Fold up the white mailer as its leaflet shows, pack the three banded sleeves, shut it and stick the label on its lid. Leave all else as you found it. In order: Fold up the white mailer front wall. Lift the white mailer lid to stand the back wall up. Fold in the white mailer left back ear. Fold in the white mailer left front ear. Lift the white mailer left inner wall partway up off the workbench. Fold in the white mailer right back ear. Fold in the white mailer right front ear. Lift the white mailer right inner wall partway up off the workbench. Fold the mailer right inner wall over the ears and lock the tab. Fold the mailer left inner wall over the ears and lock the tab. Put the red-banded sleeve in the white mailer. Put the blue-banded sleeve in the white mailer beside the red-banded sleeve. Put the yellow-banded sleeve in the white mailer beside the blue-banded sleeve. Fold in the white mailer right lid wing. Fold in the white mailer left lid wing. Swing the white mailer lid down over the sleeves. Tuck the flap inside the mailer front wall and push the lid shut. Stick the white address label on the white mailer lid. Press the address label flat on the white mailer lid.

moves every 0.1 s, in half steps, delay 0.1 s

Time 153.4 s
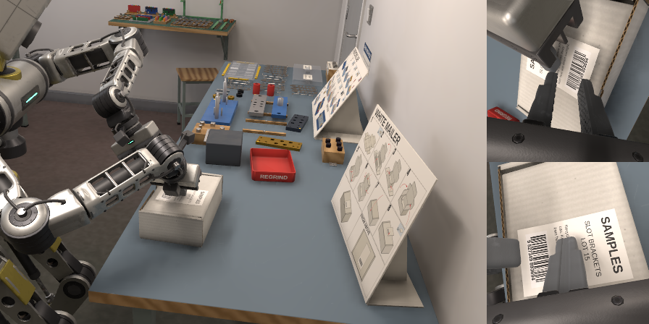C526 R473650517510576564599499486000e413631440 L461641516557582492419557512024e426579591

R503504499 L527528496504500533500
R503494499 L517528497504500536500
R520486496 L504522500503500526500
R548486493 L498522499501500512500
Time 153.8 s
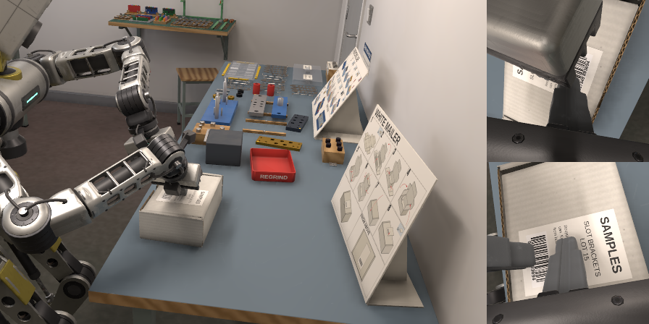C526 R474649517509576564599500486000e414630441 L465645516536593495408536512000e428585589

R555496492 L500524500
R534508495 L502524501
R513512497500500500500 L500520500e501504494
R503514499 L498518499
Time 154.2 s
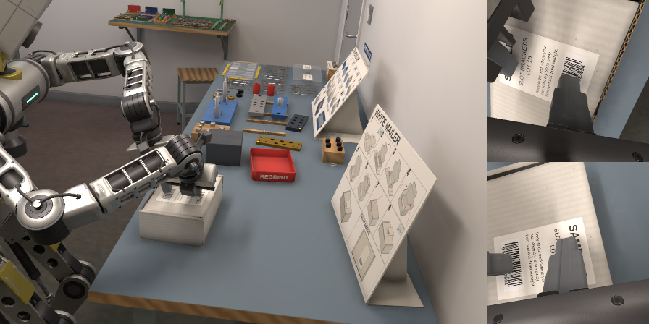C526 R483649515509577564599500486000e418629445 L465650516534594495407534513000e429588588

R502514501 L500514500
hold
hold
R500498500 L500494500
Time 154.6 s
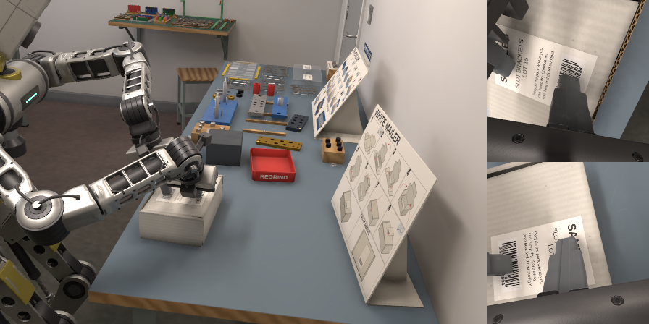C526 R483650515509576564599500486000e418630446 L464651516534594495407535512000e429588588

R499480497497500501500 L501478503501500503500
R493446487487500503500e511462496 L506444519498502508500
R483424471479500503518e515438492 L510422543495502515518
R470436445471500504500e498444477 L518432576493502519500
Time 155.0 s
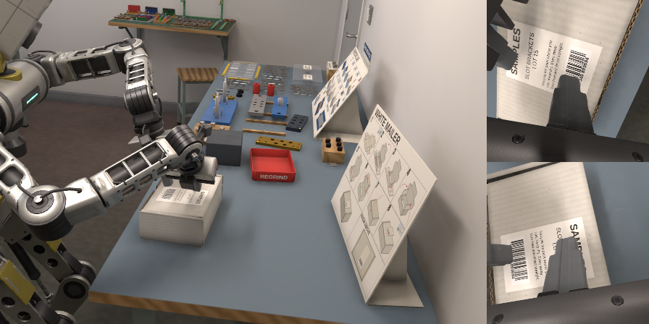C526 R482642513508580560599500486000e420626446 L465644518530595494406531513000e428586590

R457460420471500504533 L522458598494502521537
R452472409473500504500 L525472611494502521500
R450474408473500504524 L524474613495500520523e490504587
R449476410470500505500 L524472613495500520500e488504574
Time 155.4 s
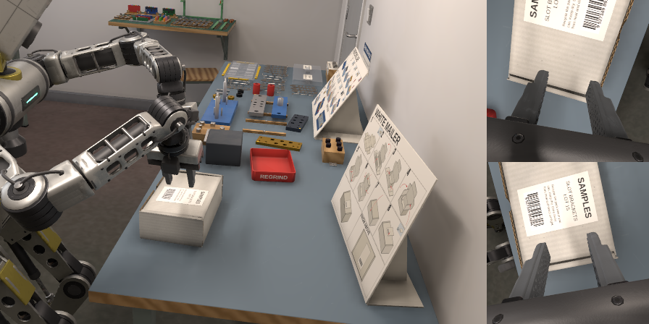C526 R473634496506591542599500486055e417617439 L470634540515598489402517513056e428585607

R452478413470500505524e465460462 L525472606493502519524e487504563
R463482430472500506500e474454471 L520480586492502521500
R473486451475500505500e484460483 L513486560495502520500
R486494475483498503500e495476493 L507494530
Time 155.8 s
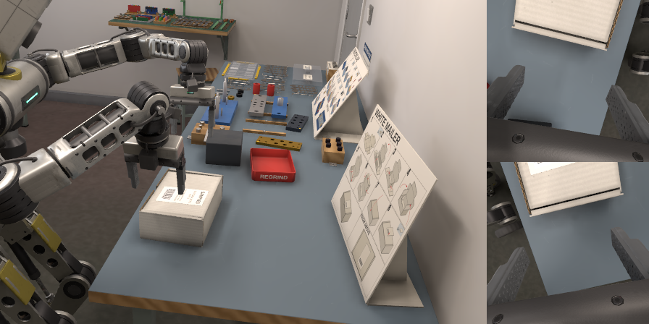C526 R463629479503598520599500486090e409607430 L475629561499598483401501514090e425586621

R496498491e497494501
Re502500501 L500500500500500500500
hold
hold
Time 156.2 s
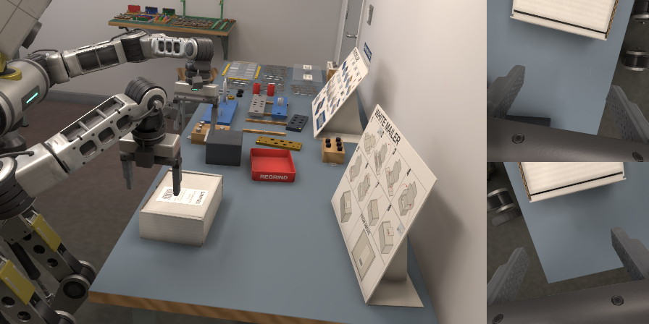C526 R463629478502598517599500487090e409606430 L475628562498598483401500514090e425587622

hold
hold
hold
hold
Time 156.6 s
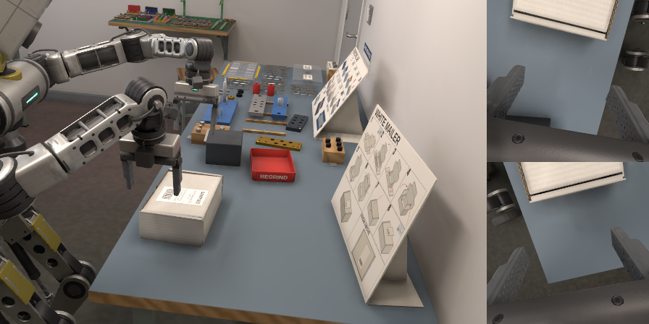C526 R463629478502598517599500486090e409606430 L475629562498598483401500514090e425587622

hold
hold
hold
hold
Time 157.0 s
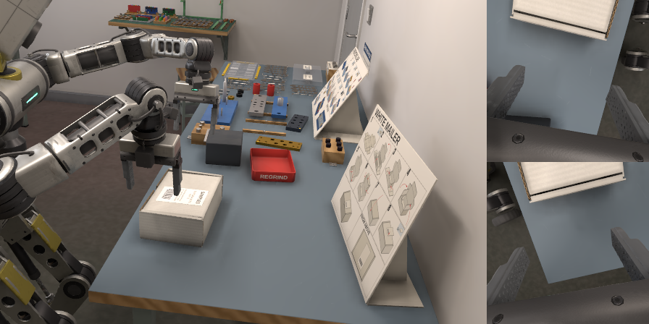C526 R463629478502598517599500486090e409606430 L475629562498598483401500514090e425587622

done
